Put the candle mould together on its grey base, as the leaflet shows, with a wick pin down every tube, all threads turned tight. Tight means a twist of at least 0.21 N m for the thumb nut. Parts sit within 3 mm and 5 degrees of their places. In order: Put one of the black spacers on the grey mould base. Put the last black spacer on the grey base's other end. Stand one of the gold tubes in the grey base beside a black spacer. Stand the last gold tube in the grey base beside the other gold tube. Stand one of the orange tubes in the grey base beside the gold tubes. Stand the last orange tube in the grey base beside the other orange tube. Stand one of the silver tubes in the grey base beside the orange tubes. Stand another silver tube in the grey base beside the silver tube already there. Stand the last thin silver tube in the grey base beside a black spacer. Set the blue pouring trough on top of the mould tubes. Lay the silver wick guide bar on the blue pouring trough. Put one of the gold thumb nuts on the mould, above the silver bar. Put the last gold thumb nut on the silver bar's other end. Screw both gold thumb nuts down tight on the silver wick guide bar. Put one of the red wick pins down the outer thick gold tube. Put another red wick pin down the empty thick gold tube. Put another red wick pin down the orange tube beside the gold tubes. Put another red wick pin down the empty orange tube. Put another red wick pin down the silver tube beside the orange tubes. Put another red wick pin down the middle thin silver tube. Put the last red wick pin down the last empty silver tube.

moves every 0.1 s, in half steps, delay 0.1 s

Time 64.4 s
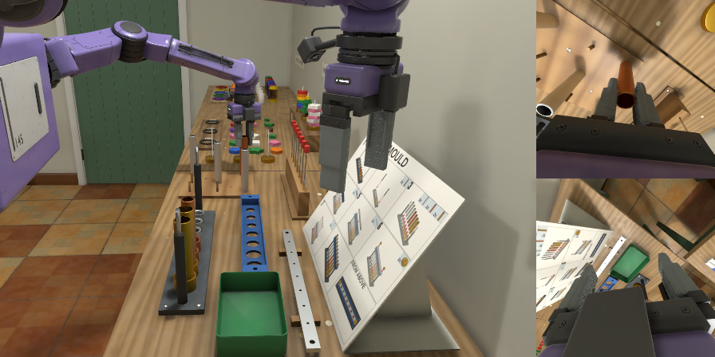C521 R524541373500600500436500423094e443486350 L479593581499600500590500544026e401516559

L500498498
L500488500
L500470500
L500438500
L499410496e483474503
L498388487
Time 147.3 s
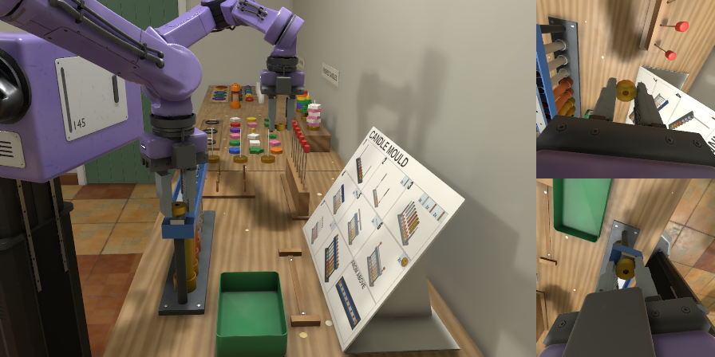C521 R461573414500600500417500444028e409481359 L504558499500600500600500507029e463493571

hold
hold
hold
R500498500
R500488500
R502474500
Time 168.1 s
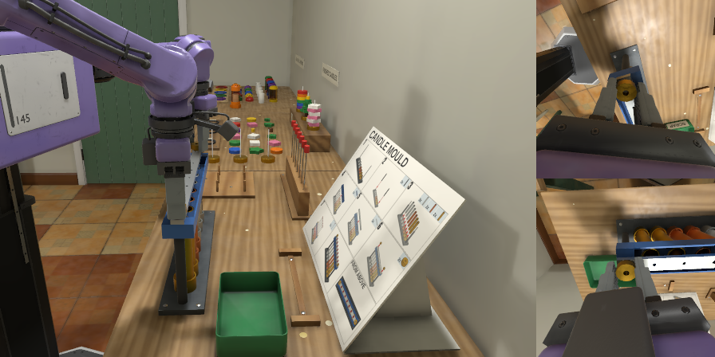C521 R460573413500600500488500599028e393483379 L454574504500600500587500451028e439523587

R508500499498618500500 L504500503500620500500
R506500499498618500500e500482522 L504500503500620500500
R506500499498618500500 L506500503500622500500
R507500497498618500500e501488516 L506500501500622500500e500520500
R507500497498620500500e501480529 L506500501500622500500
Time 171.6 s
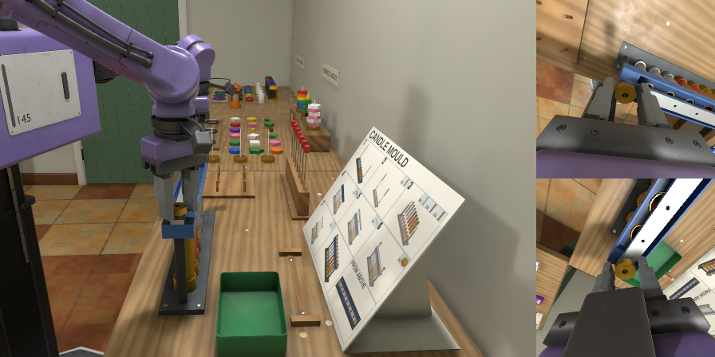C521 R461574413500600500561500579037e394480383 L455574504500600500538500407037e438526587

R500500500502384500500 L500500500500372500500
R500500500502384500500 L500500500500372500500
R500500500500384500500 L500500500500372502500e500490498
R500500500500384500500 L500498500500372500500
R500500500500384500500 L500500500500372500500
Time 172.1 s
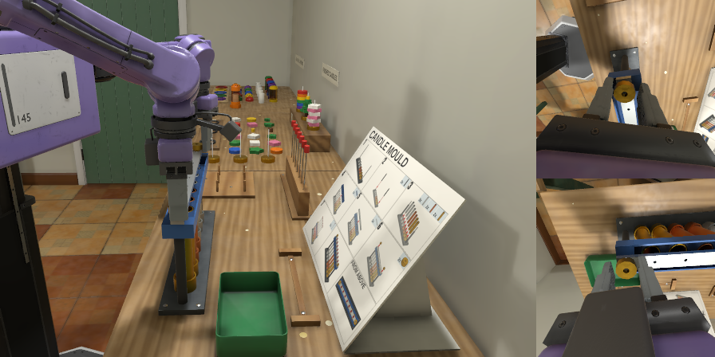C521 R461574413500600500472500596037e394483379 L454574504500600500599500485037e438522587

R500500500502384500500 L500500500500372500500
R498498500502384500500e495510493 L500500500500372502500e498488500
R498500500500384500500 L498500500500372502500
R500498500500384500500 L500500500500372500500
R500500502500384500500 L500498500500372500500e501488496
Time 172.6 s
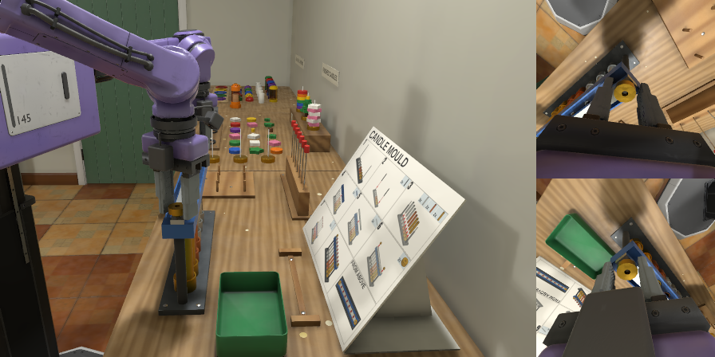C521 R461574413500600500406500535037e394486376 L454574504500600500564500577037e438519587

R500500500500382500500 L500500500500372500500
R500500500500382500500 L500500500500372500500
R500500500502384500500 L500500500500372500500
R500500500502384500500 L498498500500372500500e498486500
R500500500500390500500 L500500500500378500500
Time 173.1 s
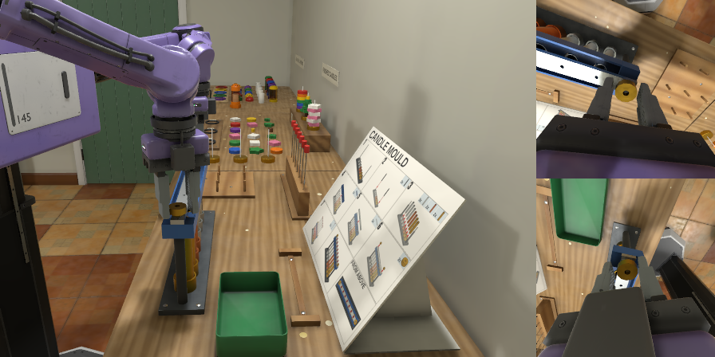C521 R461574413500600500416500445037e394488374 L455574504500600500468500595037e438515586

R500500500500424500500 L500500500500416500500
hold
hold
R500500500500500500481 L500500500500500500481
hold
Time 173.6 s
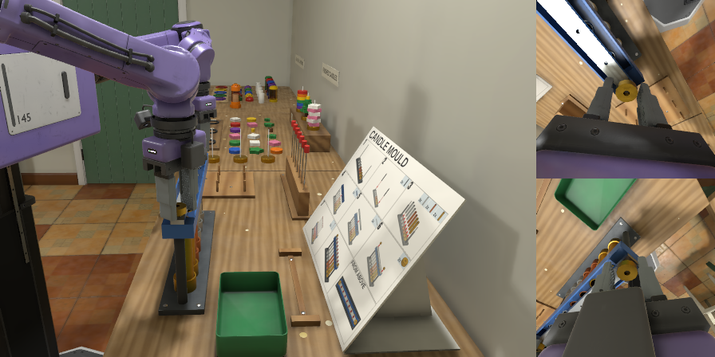C521 R461574413500600500447500415036e394489373 L455574504500600500428500569037e437513586

hold
hold
R500500502500506500500 L500500498498508500500
R500500502500542500500 L500500498498546500500
R500500502500582500500e500490510 L500500498500588500500e502514500
R502500502500608500500 L500500498500618500500
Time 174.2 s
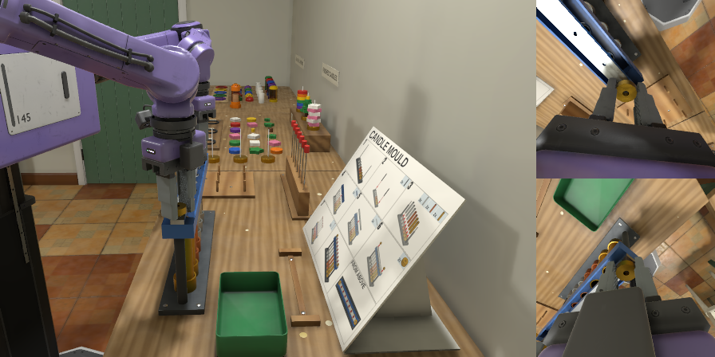C521 R461574413500600500440500420028e394489373 L454574504500600500435500576028e437514586

R502500502500616500500 L500500500500628500500
R502500502500618500500 L500500500500630500500e502518502
R502500502500618500500 L500500500500630500500
R502500502498618500500 L500500500500630500500
R504500503500618500500 L500500500500628500500e502514500
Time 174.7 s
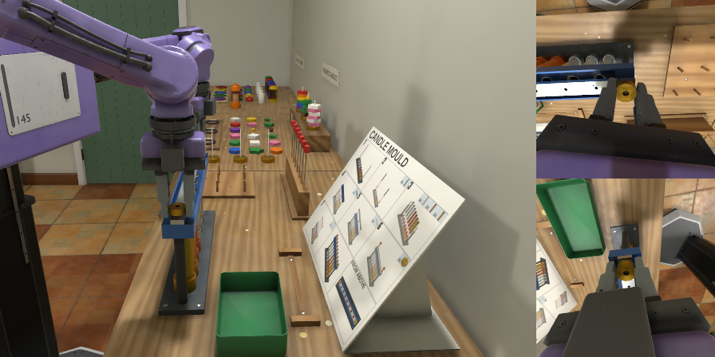C521 R461574413500600500400500496028e393487375 L454574504500600500526500596028e438518587

R504500503500618500500 L500500500500628500500
R504500503500618500500e503486517 L502500502500628500500
R506500503500618500500 L502500502500628500500
R506500503500618500500 L502500502500628500500e502520498
R506500501500618500500 L502500502500628500500
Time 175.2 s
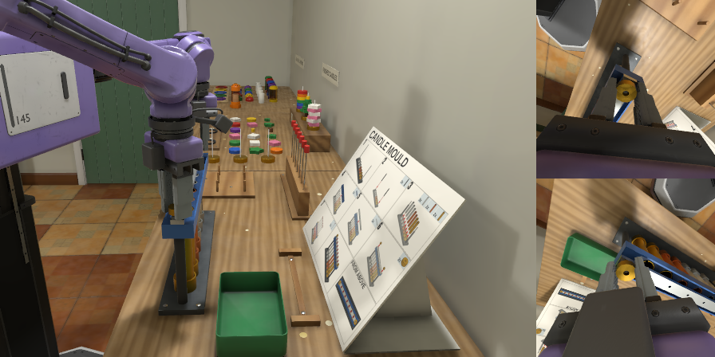C521 R460574413500600500437500578028e393484377 L454574504500600500596500527028e438521587

R506500501500618500500 L502500502500628500500
R506500501498618500500 L502500502500628500500
R506500499498620500500 L504500503500630500500e502518498
R506500499498620500500e500486522 L504500503500630500500
R506500499498618500500 L504500503500628500500
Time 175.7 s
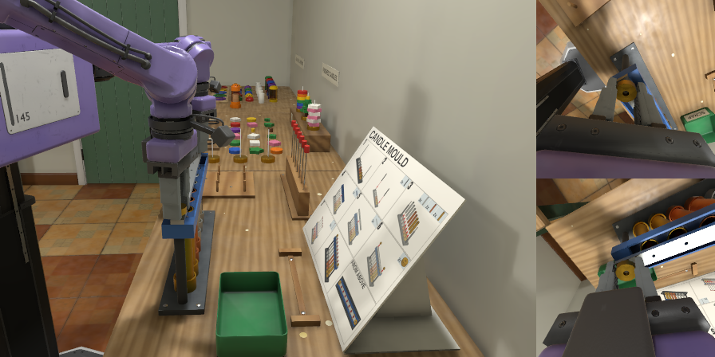C521 R460574413500600500525500597028e394482380 L454574504500600500573500432028e438524587

R506500499498618500500 L504500503500628500500
R507500497498618500500e501482527 L504500501500628500500
R507500497498618500500 L504500501500628500500
R505500497498618500500 L504500501500628500500e500520500
R505500497498618502500 L504500501500628500500
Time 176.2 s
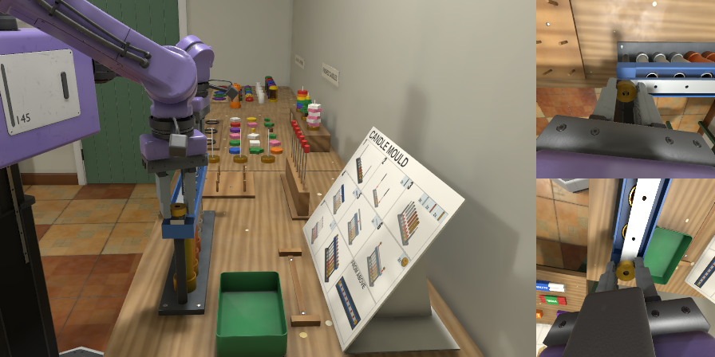C521 R461574414500600501593500537028e393478385 L454574504500600500479500402028e439528586

R505500497498620502500 L504500501500628500500
R505500497498620502500e501482537 L504500499498628500500e500520498
R503500496498618502500 L504500499498628500500
R503500496500618500500 L504500499498628500500
R503500496500612500500 L502500498500622500500e500520498
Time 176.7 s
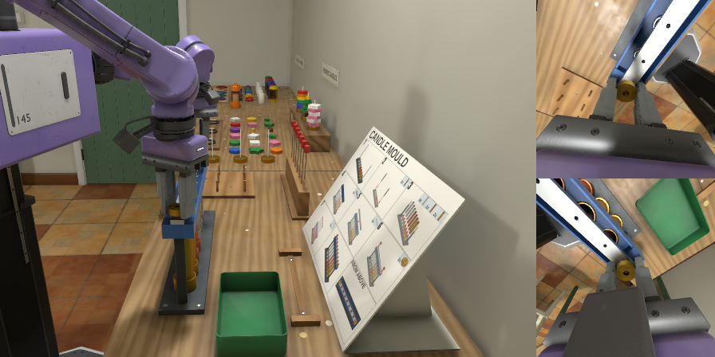C521 R461574414500600500585500447028e394474392 L454574505500600500405500467028e439532586

R502500498500578500500 L502500498500584500500
hold
hold
R500500498
hold
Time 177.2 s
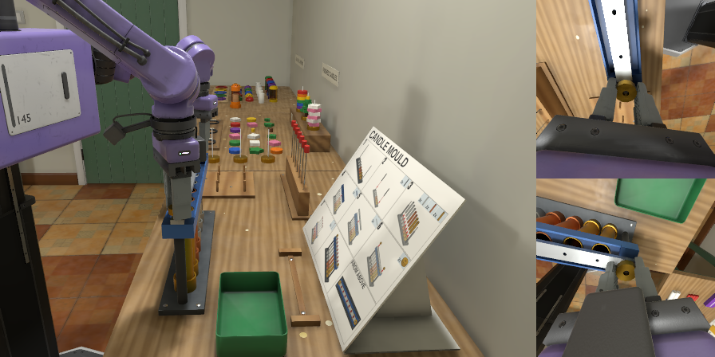C521 R461574414500600500547500412028e394472396 L454574505500600500403500524028e439535585

R500500498500500500510 L502500498500500500510
R500500498500500500509 L502500498500500500509
hold
hold
R500500500500494500500 L498500500500492500500
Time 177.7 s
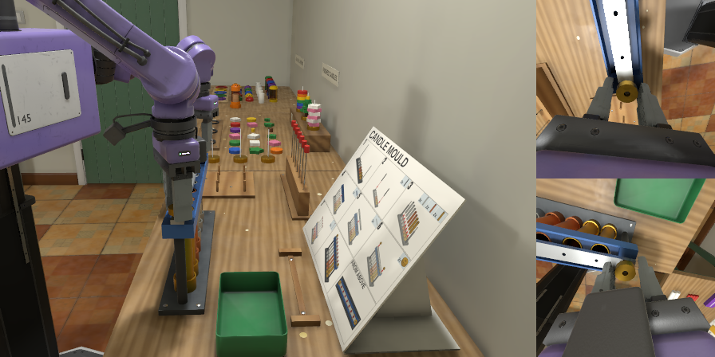C521 R461574413500600500547500411037e393472396 L455574504500600500403500525037e439535585

R500500500500458500500 L498500500500454500500
R500500500500420500500e502510480 L500500500500410500500
R500500500500394500500 L500500500500382500500
R500500500500386500500 L500500500500374500500e500484502
R500500500500384500500 L500500500500372500500
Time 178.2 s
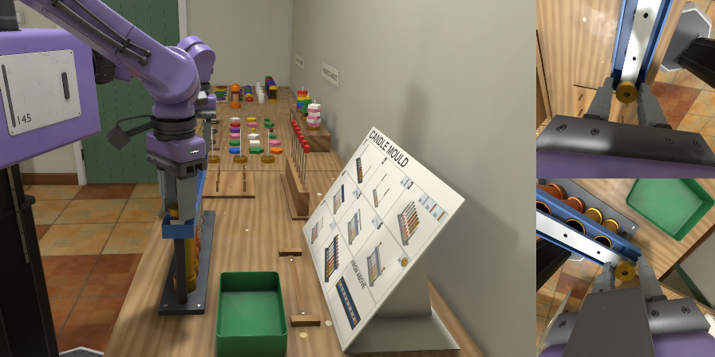C521 R461574413500600500578500438037e394474393 L455574504500600500402500479037e439532586

R500500500500384500500e501516472 L500500500500372500500
R500500500500384500500 L500498500500372500500e500482500
R500500500500382500500 L500500500500372500500
R498500500500382500500 L498500500500372500500
R500500500500384500500 L500498500500372500500e500484502
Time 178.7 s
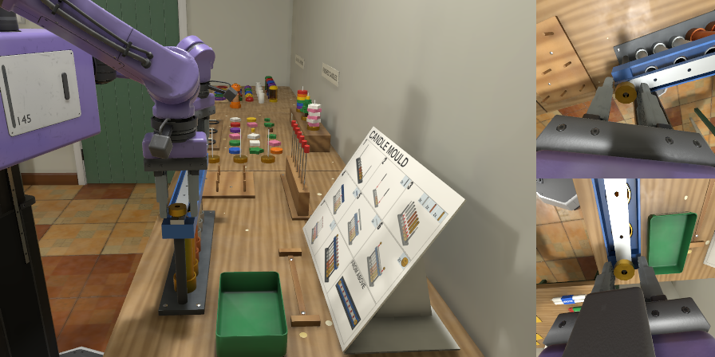C521 R461574413500600500597500526037e394478386 L455575504500600500467500405037e439528586

R500500500500384500500 L500498500500372500500
R500500500500384500500 L500500500500372500500e500492500
R500500502500384500500 L500500500500372500500
R498500500500384500500 L498500500500372502500
R500500500502384500500e498510487 L500500500500372500500
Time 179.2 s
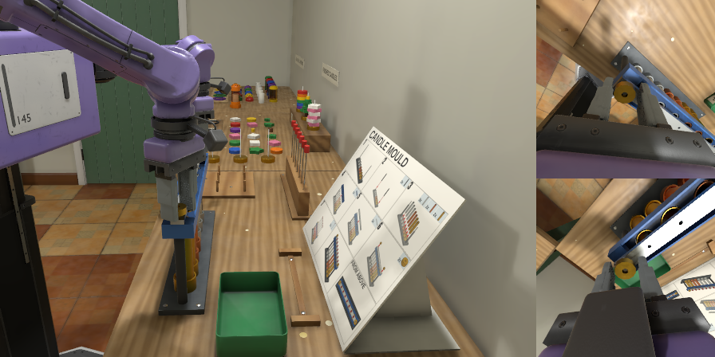C521 R461574413500600500536500593037e394482381 L455574504500600500564500423037e438525587

R500500500502384500500 L500500500500372500500
R500500500500384500500 L500500500500372500500e500490498
R500500500500384500500 L500500500500372502500
R500500500500384500500 L500500500500372502500
R500500500502384500500 L500500500500372500500
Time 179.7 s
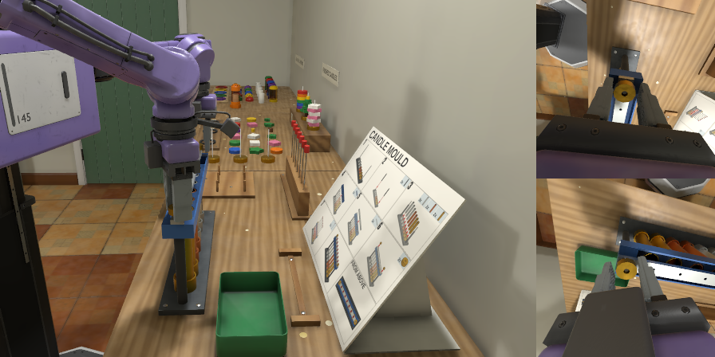C521 R461574413500600500447500585037e394484378 L455574504500600500599500515037e438521587

R500500500500384500500 L498500500500372500500e498488500
R500498500500384500500 L498500500500372500500
R500498500500382500500 L500498500500372500500
R500500500502382500500 L500498500500372500500e498484502
R500500500500384500500e499506496 L500500500500372500500
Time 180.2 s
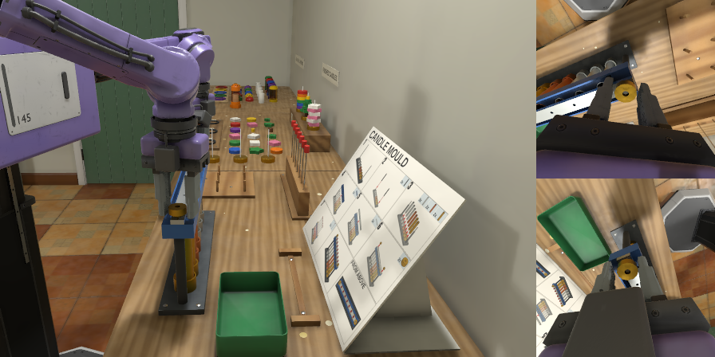C521 R461574413500600500400500507037e394487375 L454574504500600500538500593037e438518587

R498500500500384500500 L500500500500372502500
R498500500500384500500 L500500500500372500500
R500500500500390500500 L500500502500378500500e498488500
R500500500500426500500 L500500500500416500500
R500500500500464500500
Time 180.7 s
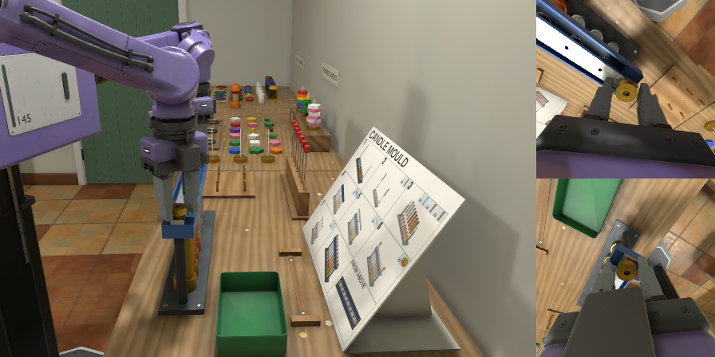C521 R461574413500600500434500425037e394489373 L454574504500600500441500581037e437514586

L500500500
R500500500500500500481 L500500500500500500481
hold
hold
hold
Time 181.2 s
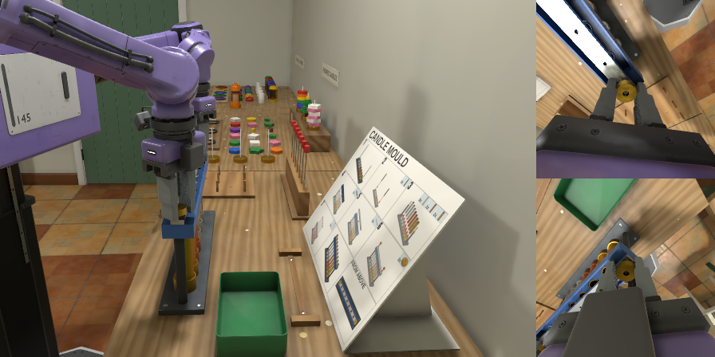C521 R461574413500600500447500415028e394489373 L454575505500600500428500569028e437514586

R500500502500506500500 L500498498500508500500
R500500502500542500500 L500498498500546500500
R500500502500582500500 L500498498500590500500
R500500502500608500500e500490510 L500498498500620500500e502518502
R502500502500616500500 L500498500500630500500
R502500502500618500500 L500498500498632500500
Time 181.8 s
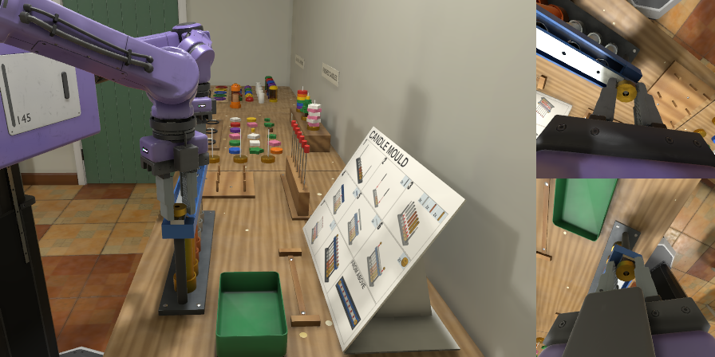C521 R461574413500600500417500444028e394488374 L454575504500600500466500594028e438515586

R502500502500618500500 L500498500500632500500
R502500502500618500500 L500498500500630500500e502514502
R504500503500618500500 L500498500500630500500
R504500503500618500500e503486515 L500500500500630500500
R504500503500618500500 L500500502500630500500e502520500
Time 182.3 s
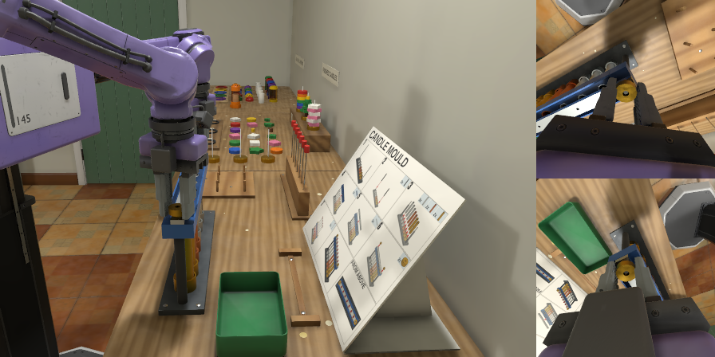C521 R461574413500600500406500533028e393487375 L454575504500600500564500577028e438519586

R506500503500618500500 L502500502500630500500
R506500503500620500500 L502500502500630500500
R506500501500620500500 L502500502500630500500
R506500501500618500500 L502500502500630500500e500516502
R508500501498618500500 L504500503500630500500
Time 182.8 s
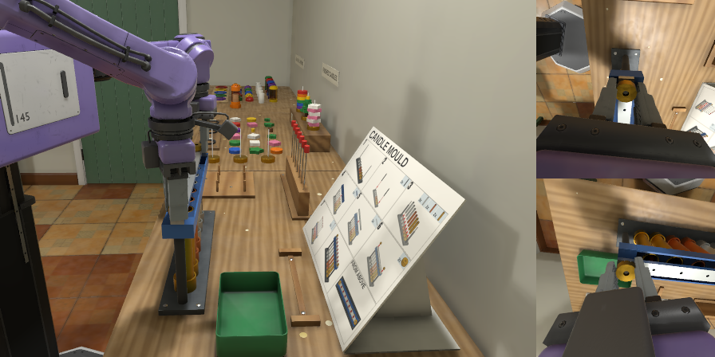C521 R460574413500600500471500596028e394483378 L454575504500600500599500483028e438522587

R508500499498618500500e500486520 L504500503500630500500
R508500499498618500500e502484521 L504500503500630500500
R508500499498618500500e500482522 L504500503500630500500
R506500499498620500500e500482522 L504500503500630500500
R507500497498620500500 L504500501500630500500
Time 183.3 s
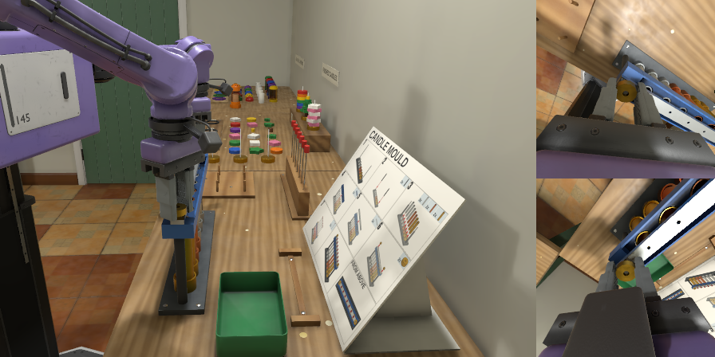C521 R460574414500600501559500581028e394481381 L454575504500600500535500406028e439526587

R507500497498618500500 L504500501500630500500e500518498
R507500497498618500500 L504500501500630500500
R505500497498618502500e502480531 L504500501500630500500
R505500497498620502500 L504500499500630500500e500520500
R505500497498618502500 L504500499500630500500
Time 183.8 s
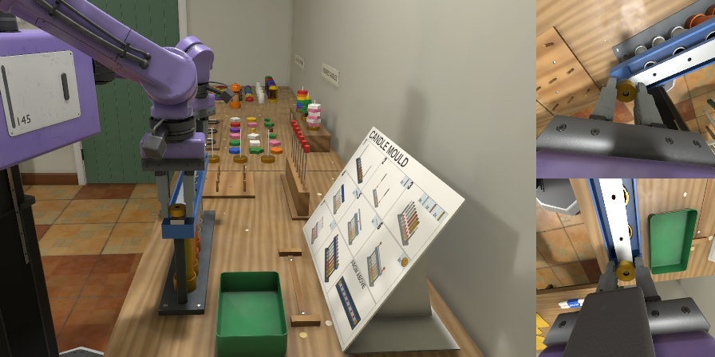C521 R461574414500600501600500501028e393477386 L454575504500600500437500422028e439529586

R503500496498618502500 L504500499500630500500
R503500496498618502500 L504500499500630500500e500522498
R503500496500612502500 L502500498500622500500
R500500498500576500500 L502500498500582500500
R500500498500538500500 L502500498500540500500
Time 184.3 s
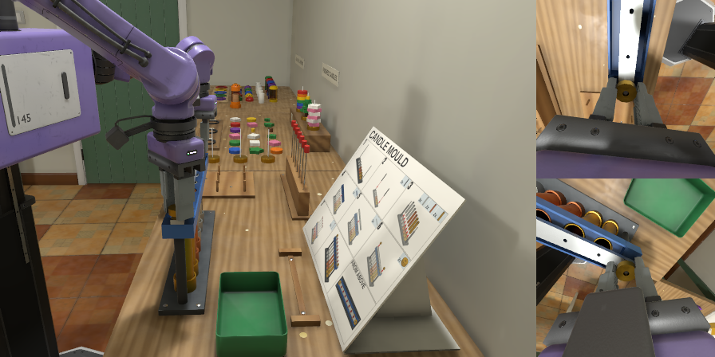C521 R461574414500600500560500420028e394473394 L454575505500600500401500514028e439534586

hold
R500500498
hold
L500500498500500500500
hold
hold
hold
L500500498500500500500
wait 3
R500500498500500500510 L500500498500500500510
